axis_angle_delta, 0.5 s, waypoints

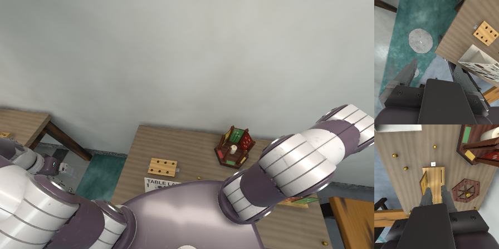R 143 -451 236, 2 -1 -100, 98 -20 2, 26. L 279 419 407, -1 -1 -100, 0 -100 1, 94. Base. Camera 10 -15 1016, 55 -12 -83, -21 -98 0

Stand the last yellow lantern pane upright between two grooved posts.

right position: -6.1 -1.7 -4.1; rotation: -0.01 0.10 -1.00 8.5
left position: -0.1 0.0 0.0; rotation: 0.52 -0.86 0.03 0.4
base: 0.1 0.0 0.0
